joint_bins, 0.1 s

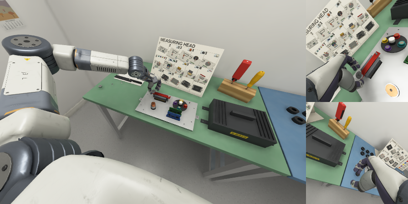R joints 124 105 -101 128 76 -82 35, 395 -456 188, 0 0 -100, 98 -21 0, 28, tips 15 26 125, 24 68 125, 7 68 125, -10 40 66, -21 40 59. L joints 109 55 -120 112 68 -44 46, 563 209 72, 0 0 -100, -93 37 0, 38, tips 15 -21 124, 24 -73 125, 7 -73 125, -10 -40 66, -22 -39 59. Torso joints 618. Base. Head 23 49. Camera 122 31 507, 60 26 -76, 39 -92 0

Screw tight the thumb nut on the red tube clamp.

128 128 128 128 128 128 128 73 128 128 128 128 128 128 128 128 128 128 128 128 128 128 128 128 129 128 129 127 128 128 100 128 128 128 128 128 128 128 128 128 128 128 128 128 128 128 128 128 128 128 128 128
